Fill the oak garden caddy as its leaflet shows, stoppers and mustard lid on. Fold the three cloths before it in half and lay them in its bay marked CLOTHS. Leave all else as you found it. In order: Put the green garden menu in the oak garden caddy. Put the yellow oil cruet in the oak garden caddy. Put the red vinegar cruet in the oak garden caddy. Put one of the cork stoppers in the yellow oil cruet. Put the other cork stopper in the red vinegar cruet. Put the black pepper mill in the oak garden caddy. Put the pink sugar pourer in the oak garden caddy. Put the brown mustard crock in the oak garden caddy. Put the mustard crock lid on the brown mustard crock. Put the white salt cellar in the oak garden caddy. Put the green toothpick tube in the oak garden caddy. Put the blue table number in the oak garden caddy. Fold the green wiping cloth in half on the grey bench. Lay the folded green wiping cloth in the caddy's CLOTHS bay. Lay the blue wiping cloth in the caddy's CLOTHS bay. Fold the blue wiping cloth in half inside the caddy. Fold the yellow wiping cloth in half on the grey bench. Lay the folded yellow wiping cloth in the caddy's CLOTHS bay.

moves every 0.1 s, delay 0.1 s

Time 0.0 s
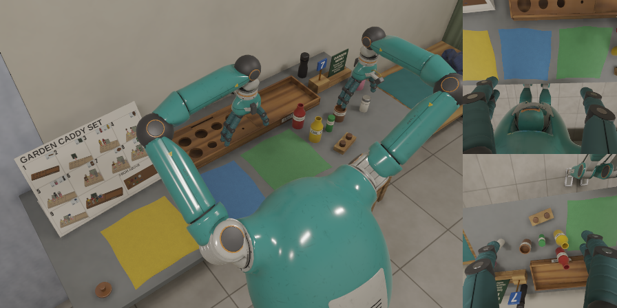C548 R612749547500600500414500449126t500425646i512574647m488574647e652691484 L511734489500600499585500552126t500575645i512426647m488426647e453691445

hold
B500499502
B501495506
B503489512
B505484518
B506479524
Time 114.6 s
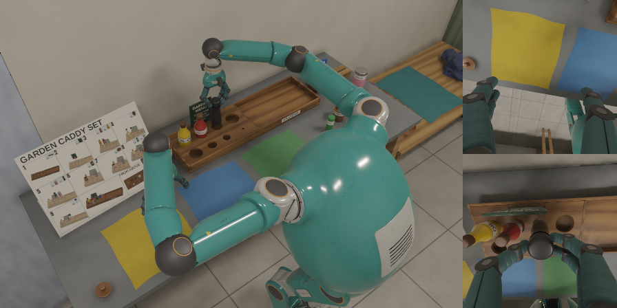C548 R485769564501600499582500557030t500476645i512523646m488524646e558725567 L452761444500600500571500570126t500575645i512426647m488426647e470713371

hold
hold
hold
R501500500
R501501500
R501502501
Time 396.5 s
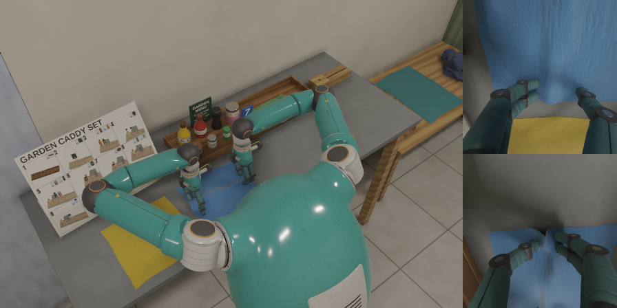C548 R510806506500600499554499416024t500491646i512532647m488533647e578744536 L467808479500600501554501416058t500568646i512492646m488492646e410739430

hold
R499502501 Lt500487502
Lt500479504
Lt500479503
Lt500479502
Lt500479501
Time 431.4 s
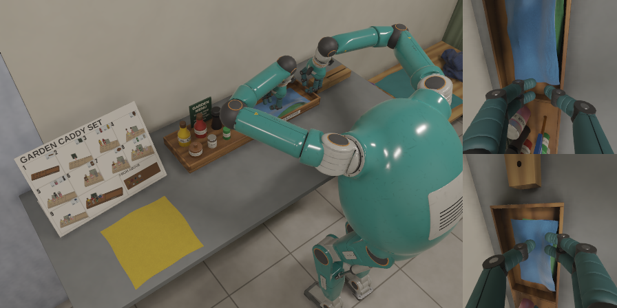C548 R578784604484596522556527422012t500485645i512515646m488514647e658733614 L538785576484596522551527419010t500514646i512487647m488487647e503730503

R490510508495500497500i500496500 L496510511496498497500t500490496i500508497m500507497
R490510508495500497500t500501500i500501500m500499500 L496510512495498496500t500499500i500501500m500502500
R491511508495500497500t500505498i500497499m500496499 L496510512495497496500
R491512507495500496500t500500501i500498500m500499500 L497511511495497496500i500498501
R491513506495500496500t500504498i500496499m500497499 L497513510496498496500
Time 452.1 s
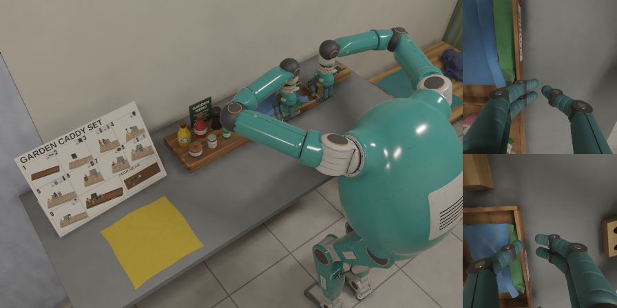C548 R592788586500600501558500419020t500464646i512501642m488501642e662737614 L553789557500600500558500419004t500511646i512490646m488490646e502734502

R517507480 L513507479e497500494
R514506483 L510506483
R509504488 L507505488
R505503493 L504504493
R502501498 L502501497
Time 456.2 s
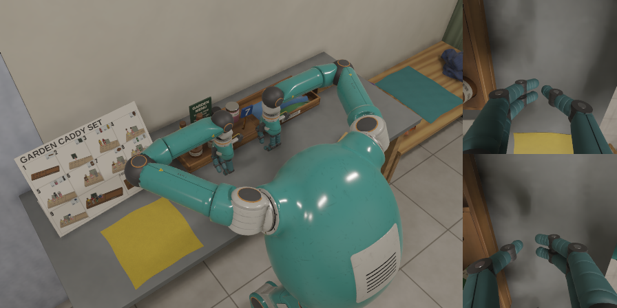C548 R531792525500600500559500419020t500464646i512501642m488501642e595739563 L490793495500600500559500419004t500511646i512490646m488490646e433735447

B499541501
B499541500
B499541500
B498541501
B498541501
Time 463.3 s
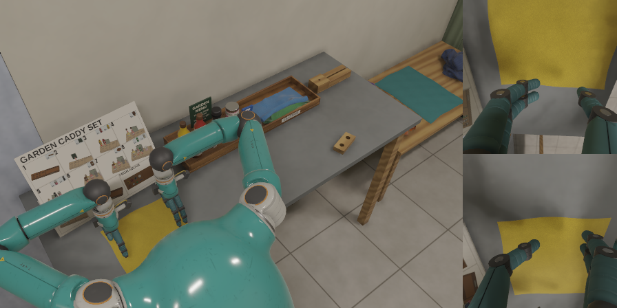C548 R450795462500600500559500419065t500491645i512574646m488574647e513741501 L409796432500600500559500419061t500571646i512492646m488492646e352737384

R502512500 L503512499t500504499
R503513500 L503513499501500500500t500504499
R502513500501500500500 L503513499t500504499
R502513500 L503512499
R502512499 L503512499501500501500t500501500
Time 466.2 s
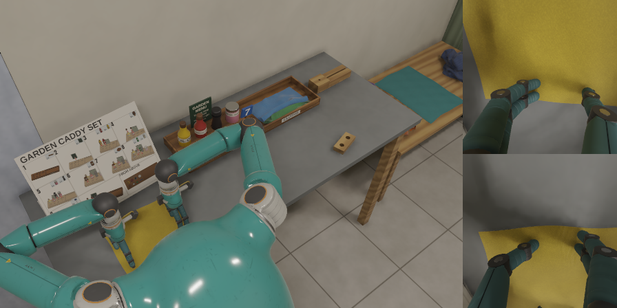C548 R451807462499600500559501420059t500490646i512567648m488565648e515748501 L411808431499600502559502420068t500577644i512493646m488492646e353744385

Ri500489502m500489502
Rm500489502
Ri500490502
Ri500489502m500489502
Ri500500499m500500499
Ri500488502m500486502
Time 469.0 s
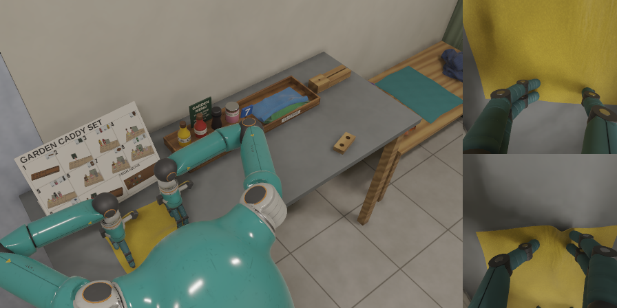C548 R451806461501600498560498420044t500491645i512555649m488550649e515748501 L411808431499600502559502420068t500577644i512493646m488492646e353744385

Rm500488500
Rm500488500
Ri500486501
Rm500489500
hold
R498504504501500500500
R498504504500500499500m500490499
R499504503500500500500i500487500m500491499
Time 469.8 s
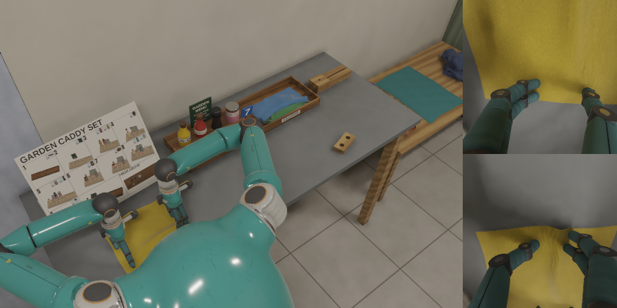C548 R451807462502600497560497420039t500492645i512552649m488544649e515748500 L411808431499600502559502420068t500577644i512493646m488492646e353744385

Rm500491499
Rm500492499
R499503502501500500500i500489500m500492499
Ri500489500
Ri500490499
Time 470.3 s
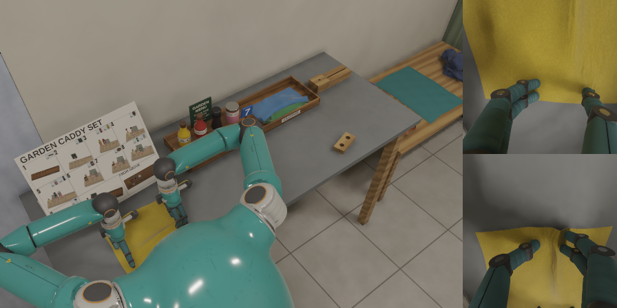C548 R451807462503600497559496420033t500492645i512545649m488539647e515748500 L411808431499600502559502420068t500577644i512493646m488492646e353744385

Ri500487499m500491499
Ri500488499
Ri500489499
hold
Ri500495499
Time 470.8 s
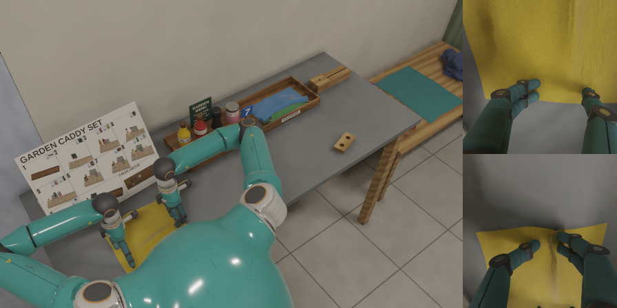C548 R451807462502600497559496420024t500493645i512533647m488534646e515748500 L411808431499600502559502420068t500577644i512493646m488492646e353744385

R500503502m500496500
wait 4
Lt500495501
Lt500483505
hold
Lt500481505
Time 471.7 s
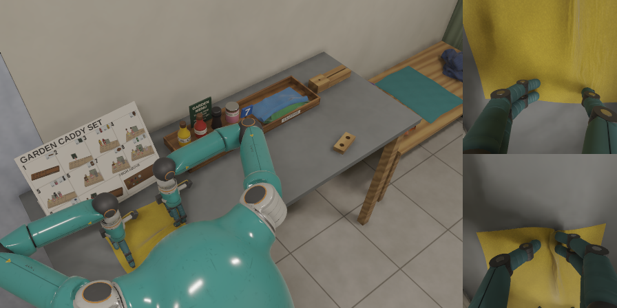C548 R451807462502600497560497420021t500493644i512531647m488531646e515748500 L411808431499600502559502420065t500574645i512492646m488491646e353744385

Lt500482504
Lt500483503
Lt500479504
Lt500478503
Lt500478503
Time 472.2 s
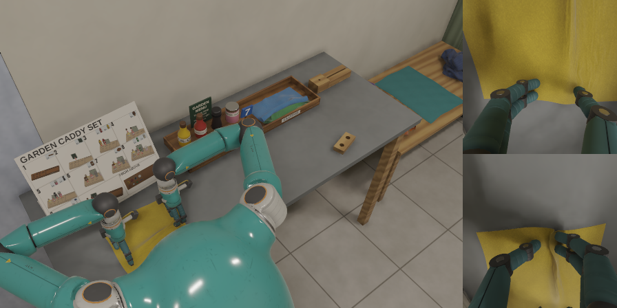C548 R451807462502600497560497420021t500493644i512531647m488531646e515748500 L412808431499600501559501419054t500562648i512492646m488490647e353744385

Lt500478502
Lt500478502
Lt500477501
L497505504502499501500t500477501
L497505504501499500500t500477500
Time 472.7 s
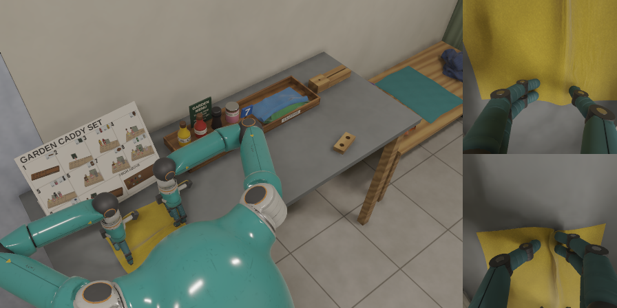C548 R451807462502600497560497420021t500493645i512531647m488531646e515748500 L412808430500600500559499419046t500555649i512492646m488491647e353744385

L497504505500499500500t500477500
L497504504500500501500t500484499
L497504503501500501500t500489498
hold
Lt500491498
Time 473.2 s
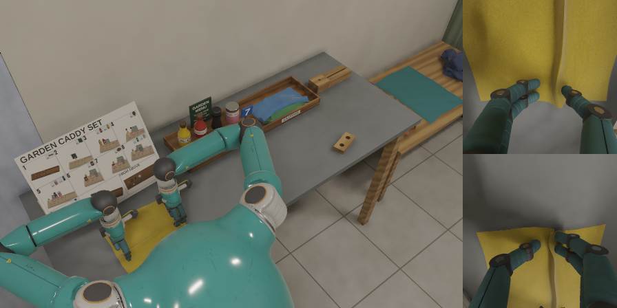C548 R451807462502600497560497420021t500493644i512531647m488531646e515748500 L412808431502600497559496420032t500543648i512493646m488493646e353744385

Lt500489498
Lt500483499
Lt500485499
Lt500488499
Lt500485498
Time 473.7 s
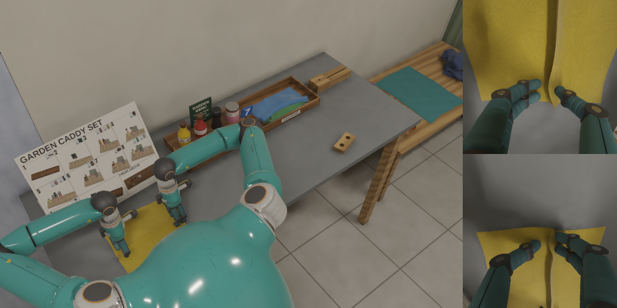C548 R451807462502600497560497420021t500493644i512531647m488531646e515748500 L412808431502600498559497420018t500529646i512494646m488494645e353744385

Lt500485497
Lt500485497
Lt500492498
Lt500501500
Lt500505501
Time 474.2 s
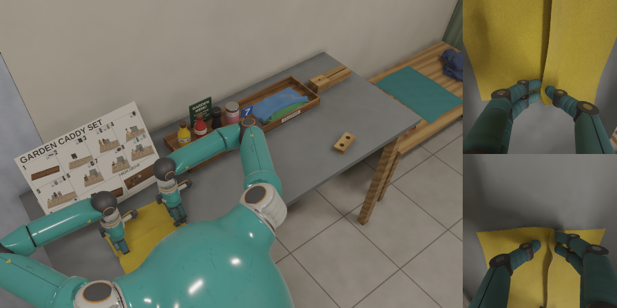C548 R451807462502600497560497420021t500493644i512531647m488531646e515748500 L412808431502600498559498420006t500517645i512494646m488494645e353744385

Lt500505501
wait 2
Lt500503501
L499503501
R500504501
Lt500504501
L499504500t500506501
Lt500508502
Lt500510502
Ri500508500m500508500
Ri500514501m500514501 Lt500510503
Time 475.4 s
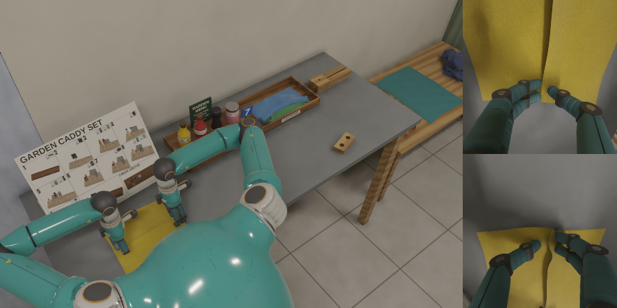C548 R451807462502600497560497420021t500493644i512531647m488531646e515748500 L411808431501600499559498420009t500522645i512495645m488496645e353745385

Rm500514501
Ri500514501m500514500 Lt500508503
Ri500514500m500514499 Lt500506503
Ri500514500m500514499 Lt500505502
Ri500514500m500510500 L500504499t500504502
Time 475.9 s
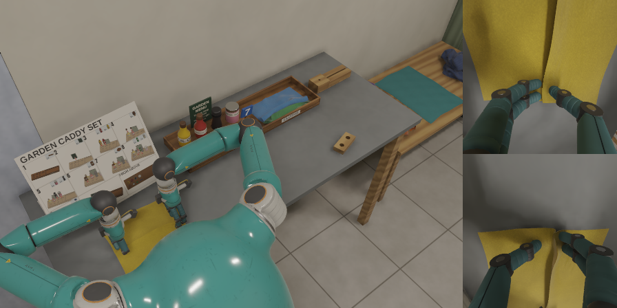C548 R451807462502600497560497420034t500494644i512541647m488549647e515748500 L411808431502600499560498420011t500523646i512494646m488495645e353744385

Ri500512499m500507500 Lt500503501
Ri500510499
Ri500508500 Lt500502500
hold
hold
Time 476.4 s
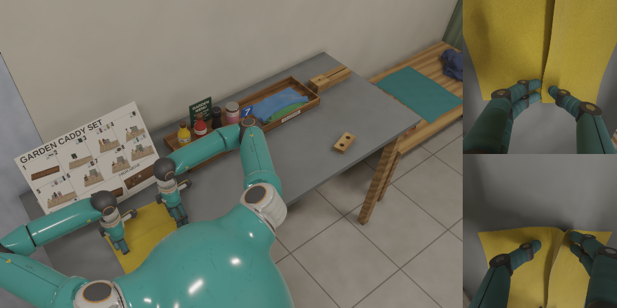C548 R451807462502600498560497420046t500494644i512557646m488557647e515748500 L411808431501600499560498420011t500522645i512494646m488494645e353744385

hold
Lt500509500
Lt500517502
Lt500517502
Lt500517501
Lt500518500
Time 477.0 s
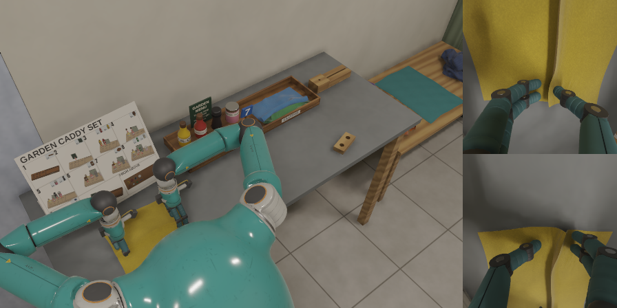C548 R451807462502600498560497420047t500494644i512558647m488557647e515748500 L411808431501600499560498420020t500532646i512494645m488495645e353744385

Lt500518500
Lt500518499
Lt500516498
Lt500511499
Lt500504500
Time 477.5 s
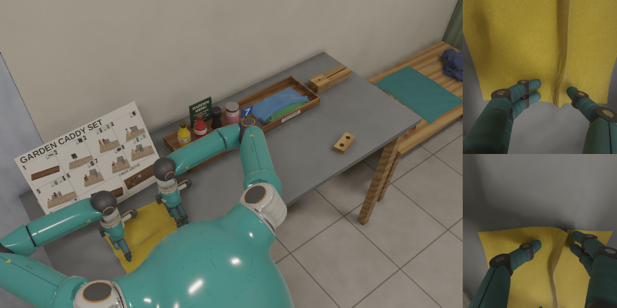C548 R451807462502600498560497420047t500494644i512558647m488557647e515748500 L411808431501600499560499420045t500556644i512494645m488495645e353744385

hold
Lt500499501
L500504499500500500500
R501504500501500501500 L501504499502500502500
R502504499503500502500 L501504499503500503500t500499500
Ri500499500
R501504500 L500504500501500501500
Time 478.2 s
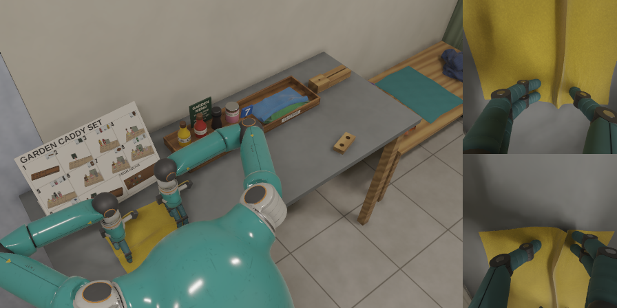C548 R451807462500600500559500420047t500493644i512557646m488557647e515748500 L411808431499600502559502420045t500556645i512493646m488494646e353744385

hold
hold
Rt500491500i500501501m500502501
hold
Rt500490500
R501504500501500501500t500488501i500502501m500504501
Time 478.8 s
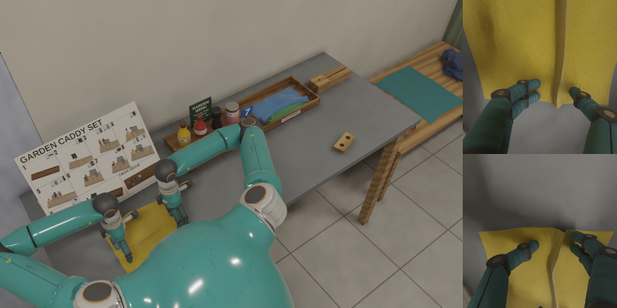C548 R451807462500600500559500420054t500486644i512558647m488558647e515748500 L411808431499600502559502420045t500556645i512493646m488494646e353744385

Rt500488501i500503501
Rm500505500
Ri500504500m500506499
Ri500505500m500506499
Rt500499500m500506499
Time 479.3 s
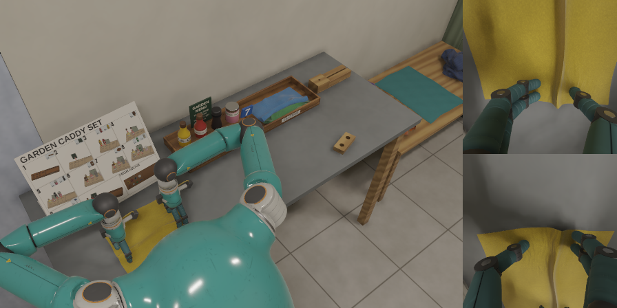C548 R451807462500600499559500420069t500474645i512558648m488561648e515748501 L411808431499600502559502420045t500556645i512493646m488494646e353744385

Rm500504500
Rm500504500
Ri500506500m500504500
Rm500504500 Lt500504500i500493500m500493500
Rm500504499 Lt500500502i500494500m500494500
Ri500507499m500503499 Li500493500m500493500
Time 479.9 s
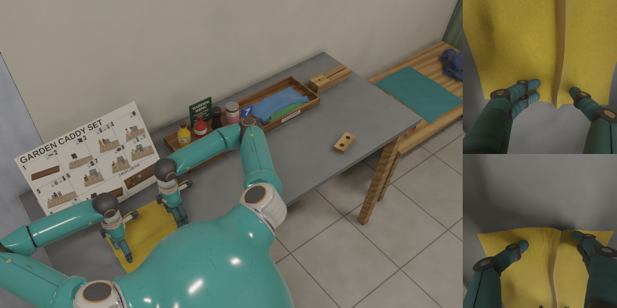C548 R451806462500600499559500420074t500473645i512558648m488570647e515748501 L411808431499600502559502420049t500557645i512490646m488490645e353744385

Lt500501502i500492501m500492501
Lt500503501i500492501m500491501
Lt500504501i500491501m500491501
Lt500505500i500492500m500492500
Lt500505500m500494500
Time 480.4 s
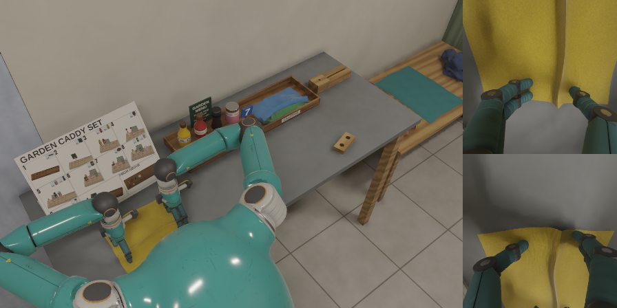C548 R451806462500600500559500420075t500473645i512559648m488572646e515748501 L411808431499600501559501420061t500557647i512479647m488479646e353744385

Lt500506500
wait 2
Lt500507499
L501506498
hold
R503504498502500501500 L502504497
R503503497 L502503496502500502500
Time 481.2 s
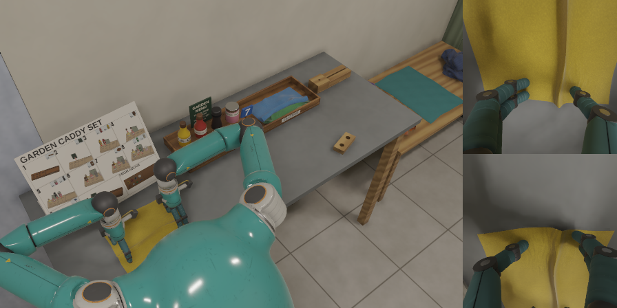C548 R451806462500600500559500420075t500473645i512559648m488572646e515748501 L411808432499600501559501420065t500558647i512476646m488476646e353744385

R504502496502500502500 L503502494503500502500
R506502494 L505503493
R506503493i500507499 L505503492
R505503494 L505504492t500507499
R505503494 L504503493t500506499
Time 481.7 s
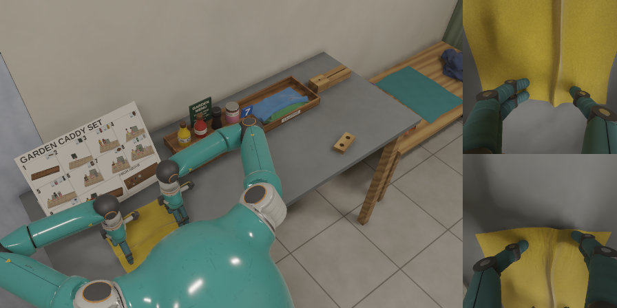C548 R452806461499600501559502419074t500473645i512557649m488572646e515748501 L413807430498600503559504420066t500559647i512476646m488476646e353744385

R505504494 L505504493
R504504495501500500500 Lt500507499
R503504497 L503504496
Ri500509499
hold
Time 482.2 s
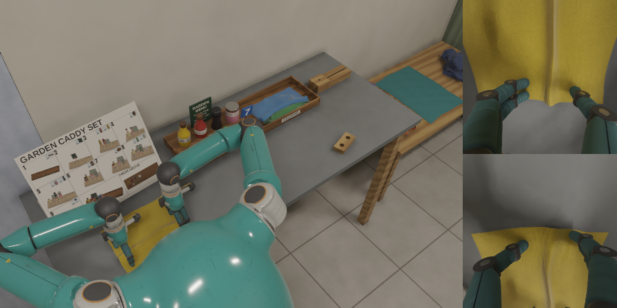C548 R453806460499600501559502420073t500473645i512554649m488572646e515748501 L414807428498600503560504420064t500557648i512476646m488476646e353744385

Ri500503498m500497500
hold
Rm500496500
Ri500504499m500496500
Rm500495500
Rm500495500
Rm500495500
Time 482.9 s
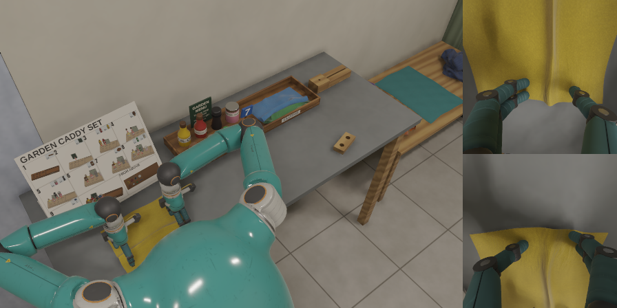C548 R453806459499600502559502419068t500473645i512553647m488563647e515748501 L414807428498600503559504420064t500557648i512476646m488476646e353744385

Rm500495500
Rm500495500
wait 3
R501502499 L501503497
R501501499 L501501497
R502500498 L502501497t500508499
R503501497 L503501496t500508499
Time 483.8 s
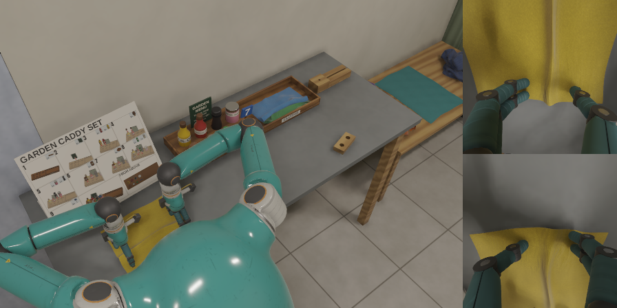C548 R453806459499600502559502419066t500473645i512554647m488558647e515748501 L414807428498600503559504420067t500560647i512476646m488476646e353744385

R503501496 L503502495t500507499
R504501495 L504502494t500507498
R505502494 L505502493t500507498
R505502494 L505502494t500506498
R505502494 L504501494t500505499
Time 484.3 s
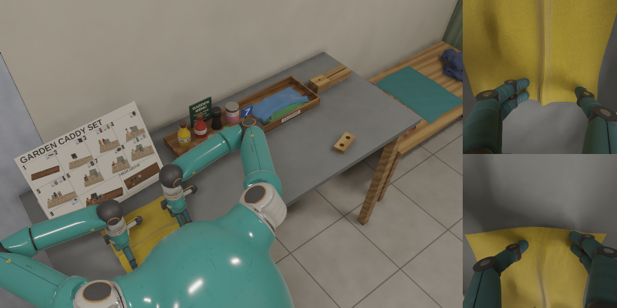C548 R455806457499600502559502419065t500473645i512552647m488558647e516748500 L416807425498600504559504420074t500567646i512476646m488476646e353745385

R504501494 L504502494
R503501495 Lt500504499
Lt500505499
hold
Lt500504499
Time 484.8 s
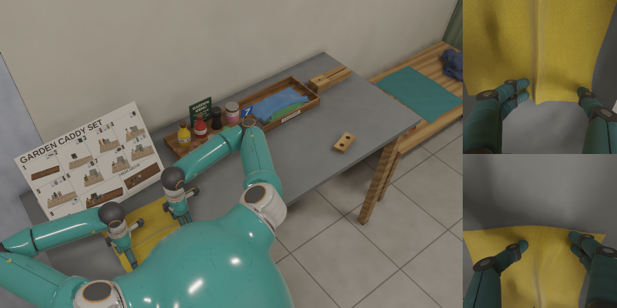C548 R456806455499600502559502419065t500473645i512553647m488558647e515749500 L417807424498600503559504420079t500572645i512476646m488476646e353745385

hold
L500501500499500500500
L499502501496500498500
L499502502495500496500
L499502501496500497500
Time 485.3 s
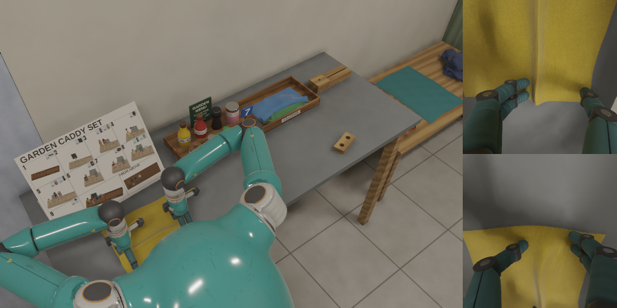C548 R456806455499600502559502420065t500473645i512553647m488558647e515749500 L417808424501600499560499420081t500574645i512476646m488476646e353745385

L500503500497500498500t500501500
L500503500
L500502501
L499502502
L497502504m500499501
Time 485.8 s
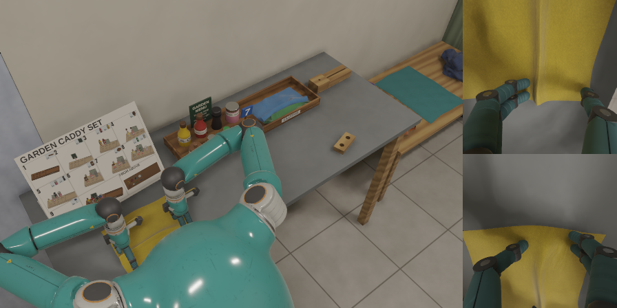C548 R456806455499600502559502420065t500473645i512553647m488558647e515749500 L416808424502600496559496420081t500575645i512477646m488477645e353745385

L496502506i500498501
L495502507
L494501508
L494502508
L494502507
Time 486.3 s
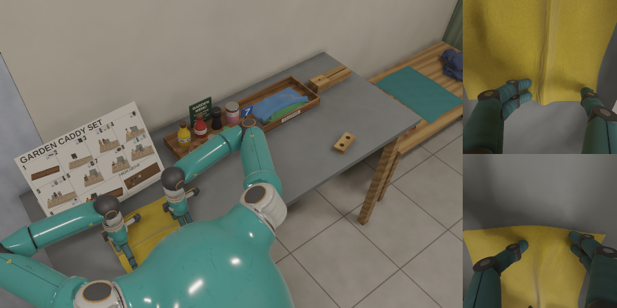C548 R456806455499600502559502420065t500473645i512553647m488558647e515749500 L414808427503600496559495420078t500575645i512480645m488480645e353745385

L495502506
L496502506
L497502504
hold
hold
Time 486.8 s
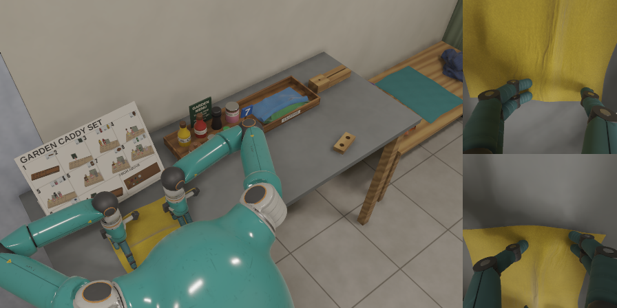C548 R456806455499600502559502420065t500473645i512553647m488558647e515749500 L413808429503600496559495420078t500575645i512480645m488481645e353745385

hold
R501502500 L498502502
R501502499 L496502504
R502501498 L496502505
R502501498 L495502506
R502502498 L495502506
R502502498 L496502505
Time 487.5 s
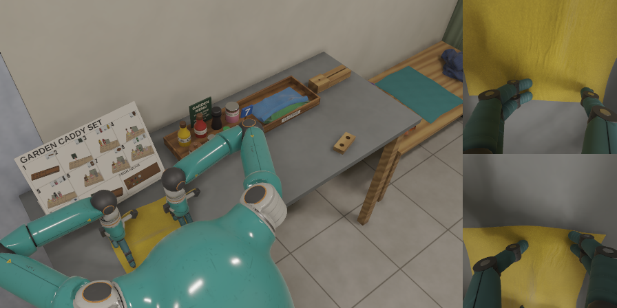C548 R457806454499600502559502420065t500473645i512553647m488558647e515749500 L412808431503600496559495420077t500575645i512480645m488481645e353745385

R502502498 L497502504
hold
L498502502
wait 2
R501501500 L498501501
R501499500
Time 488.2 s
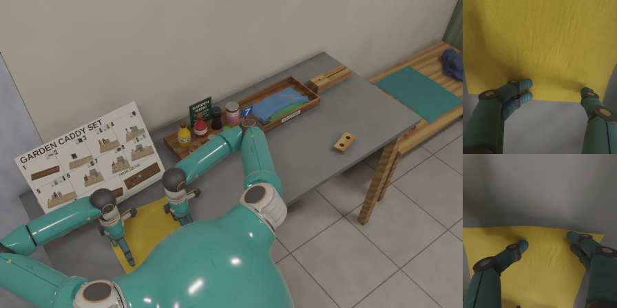C548 R457806454499600502559502420064t500473645i512551647m488558647e515749500 L411808432503600496559495420077t500575645i512480645m488481645e353745385

R500496500 L499500501
R499493501 L499498501
R497492504 L499496501
R495493506 L499495501
R494495508 L500494500501500500500
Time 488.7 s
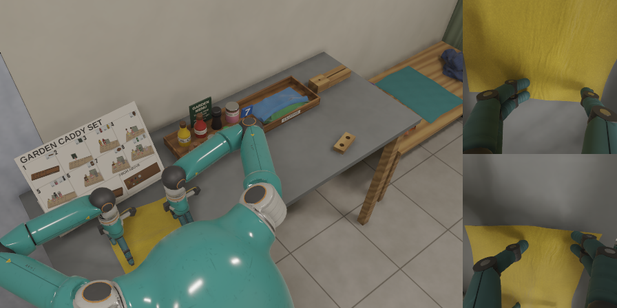C548 R457803455499600502559502420067t500473645i512557647m488558647e515747501 L411806432503600496559495420082t500575645i512476646m488476646e353744385

R494497509 L500494500
R493498510 L500494500502500501500
R493499510 L500494501503500502500
R494499508 L500496501503500502500
R495499506 L501497500502500502500
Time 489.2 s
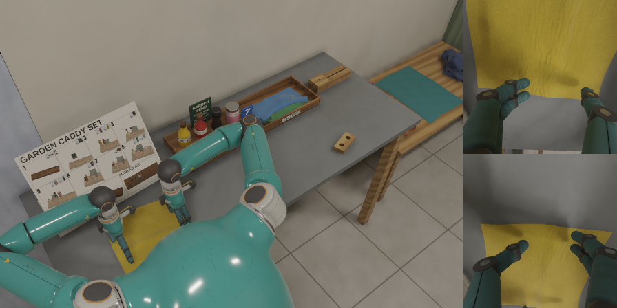C548 R453802460499600502559502419067t500473645i512557647m488558647e515746501 L411803432500600500559500420082t500575645i512476647m488476647e352742385

R497499504 L501498500
R498500503 L500499500501500501500
R499500502
L500500500
hold
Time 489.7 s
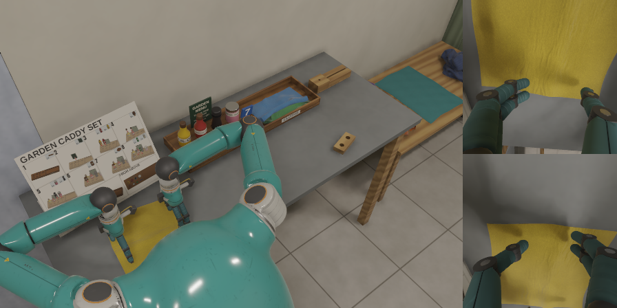C548 R452802461499600502559502420067t500473645i512557647m488558647e515746501 L411803432499600502559502420082t500575645i512476647m488476647e353742385

hold
Rt500507502i500495500m500495500
hold
Rt500508501i500496500
Rt500511499
Rt500511499
Rt500509499
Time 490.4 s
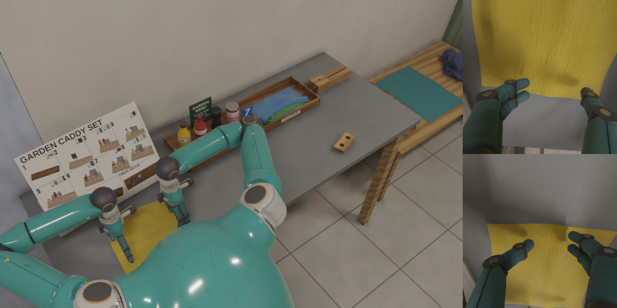C548 R452802461499600502559502420050t500486646i512553647m488553647e515746501 L411803432499600502559502420082t500575645i512476647m488476647e353742385

hold
hold
hold
Lt500494501i500506502m500506502
hold
Lt500494500
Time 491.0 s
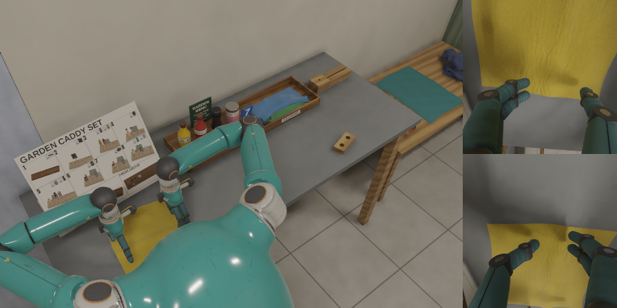C548 R452802461499600502559502420045t500491646i512553647m488553647e515746501 L411803432499600502559502420075t500571646i512479648m488479648e353742385

Lt500493500i500509499m500509499
Lt500492501i500510499m500510499
Lt500490500i500510498m500510498
Lt500490500
Lt500491499
